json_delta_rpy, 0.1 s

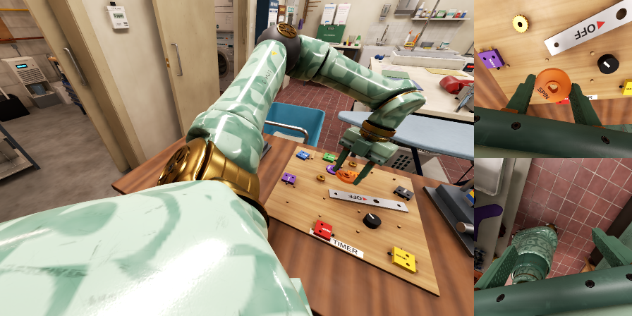R 445 -281 175, 0 0 -100, 0 -100 0, 110. L 452 415 125, -20 -6 -98, 47 -88 -4, 51. Base. Head 83 38. Camera 97 86 476, 9 78 -62, 99 -12 0

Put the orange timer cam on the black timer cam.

{"left": {"position": {"x": -16.3, "y": 19.8, "z": 9.3}, "rotation": {"roll": 0.8, "pitch": 0.5, "yaw": 4.0}, "grip": 0.42}}
